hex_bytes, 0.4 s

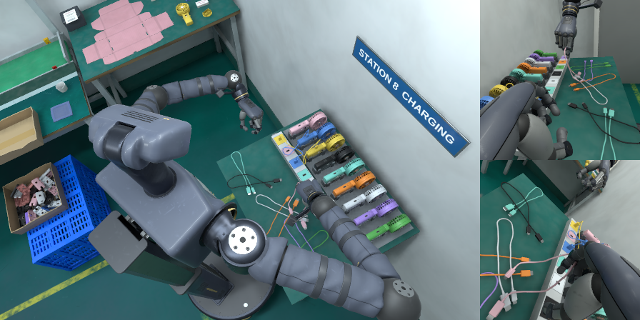R 94 1081 377, 12 99 5, -40 0 91, 33, tips 15 11 124, 16 74 125, 6 44 75, -10 40 66, -21 39 60. L -105 1068 667, -14 84 -52, -81 20 54, 10, tips 17 -30 106, 17 -65 108, 6 -44 74, -10 -40 66, -22 -39 60. Base. Camera 1224, -12 88 45, 99 14 0

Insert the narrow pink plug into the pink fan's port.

7FE7F57FE8008008009A48008008007F58438028008008008008008008008008008057F6803800800800E5C80080080080080080080080080080080080080080080080280064A
